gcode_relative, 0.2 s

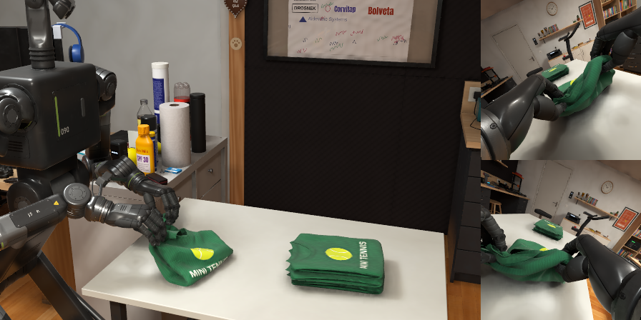R 372 -110 899, 45 32 -83, 87 4 49, 4, tips 17 42 122, 20 62 126, 4 61 126, -13 54 122, -28 55 109. L 334 17 877, 45 -33 -83, -87 3 -49, 0, tips 16 -44 122, 20 -58 126, 4 -56 124, -13 -51 121, -27 -53 109. Base. Camera 973 -1231 1531, -30 90 -32, 95 32 0

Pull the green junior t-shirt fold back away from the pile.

T1 G91 G1 X-13.9 Y-0.1 Z-12.6 A-0.3 B0.4 C-0.8 S0.0
T2 G91 G1 X-7.2 Y2.9 Z-6.9 A0.5 B0.3 C0.3 S0.0
